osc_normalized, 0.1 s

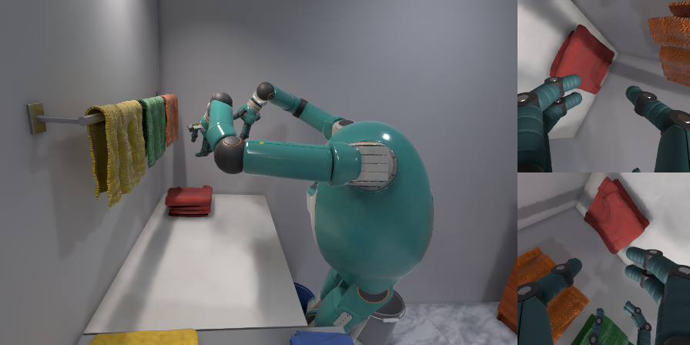R 504 -228 1148, 58 -3 -81, -72 44 -54, 50, tips 0 -34 146, 12 33 146, -12 33 147. L 594 -72 1120, 53 -40 -75, 59 -46 67, 50, tips 0 34 145, 12 -33 146, -12 -33 146. Base. Camera 170 946 1356, 16 -94 -29, -98 -19 6

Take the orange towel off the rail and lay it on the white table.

[0.022, -0.003, 0.019, -0.009, -0.013, 0.014, 0.19, 0.000, -0.010, 0.000, 0.000, 0.007, -0.001, 0.000, 0.010, -0.001, 0.006, -0.001, 0.022, -0.008, -0.006, 0.014, 0.19, 0.000, 0.007, 0.000, 0.000, -0.006, 0.000, 0.000, -0.009, 0.001, 0.000, 0.000, 0.000]
